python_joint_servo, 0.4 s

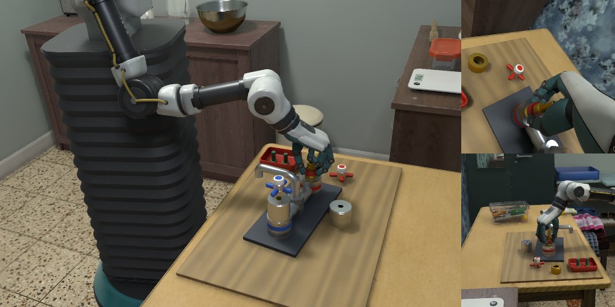R joints 14 13 87 18 -65 -10, 522 -300 84, 0 -1 -100, 99 14 -1, 19, tips 15 29 125, 23 62 125, 6 63 126, -10 43 56, -22 42 51. Torso joints 410. Base. Camera 512 -1253 682, -16 85 -50, 99 15 -7
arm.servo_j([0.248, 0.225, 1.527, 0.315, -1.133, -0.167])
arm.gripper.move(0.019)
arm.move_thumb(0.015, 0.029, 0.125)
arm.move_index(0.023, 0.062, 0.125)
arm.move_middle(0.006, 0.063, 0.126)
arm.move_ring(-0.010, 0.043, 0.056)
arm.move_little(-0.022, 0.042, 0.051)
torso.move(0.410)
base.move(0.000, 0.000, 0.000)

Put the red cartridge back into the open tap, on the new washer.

arm.servo_j([0.250, 0.237, 1.546, 0.342, -1.158, -0.188])
arm.gripper.move(0.037)
arm.move_thumb(0.015, 0.018, 0.124)
arm.move_index(0.024, 0.074, 0.125)
arm.move_middle(0.006, 0.075, 0.125)
arm.move_ring(-0.010, 0.042, 0.058)
arm.move_little(-0.021, 0.042, 0.051)
